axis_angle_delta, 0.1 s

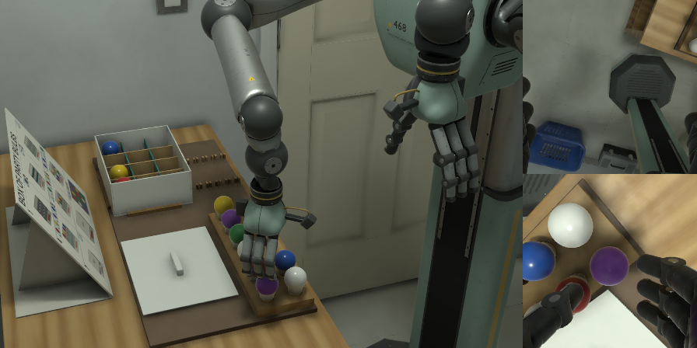R 491 11 122, 0 0 -100, 77 63 0, 46, tips 0 -32 145, 23 31 146, 0 31 147, -23 31 147. L 396 297 446, 0 0 -100, 0 -100 0, 126, tips 0 76 145, 23 -74 147, 0 -74 147, -23 -74 147. Base. Camera 1145 987 1014, -47 -72 -51, -84 55 0

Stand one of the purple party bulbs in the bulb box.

right position: -0.1 0.0 -0.7; gripper: 4.5; thumb: 0.0 0.0 0.0; index: 0.0 0.0 0.0; middle: 0.0 0.0 -0.1; ring: 0.0 0.0 0.0
left position: 0.0 0.0 0.0; rotation: 0.99 0.13 0.04 0.1
base: 0.0 0.0 0.0
